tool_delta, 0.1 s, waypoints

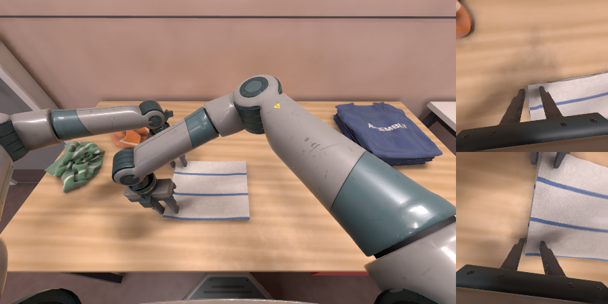R -206 623 257, 12 99 0, 99 -12 0, 43. L -204 623 455, 12 99 0, 99 -12 -1, 40. Base. Head 0 50. Camera 1439, 0 77 64, 100 0 0

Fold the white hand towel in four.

R500503502499500499495 L500502503500499501494 B500499500 E501500
